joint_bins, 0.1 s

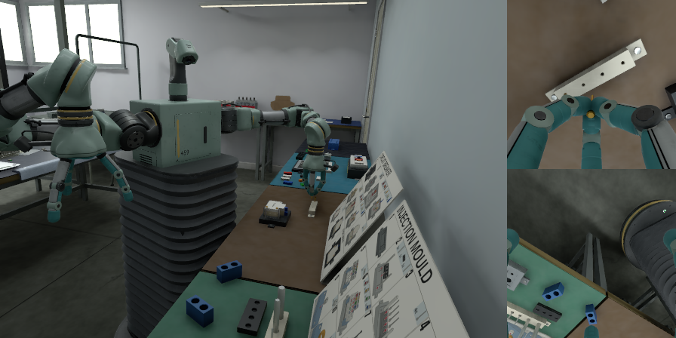R joints 154 86 -126 114 -136 150 30, 313 -477 241, 0 0 -100, -49 87 0, 142, tips 0 -82 147, 71 41 147, -71 41 147. L joints 94 67 -98 122 -123 103 -47, 399 335 73, 1 0 -100, 37 -93 0, 0, tips 0 8 146, 7 -4 147, -6 -3 146. Torso joints 318. Base. Camera 958 -755 485, -59 76 -26, 78 62 4

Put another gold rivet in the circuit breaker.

127 128 128 128 128 127 129 255 128 128 128 128 128 128 128 128 128 127 119 134 142 129 131 149 0 128 128 128 128 128 128 128 128 128 129 128 128 128
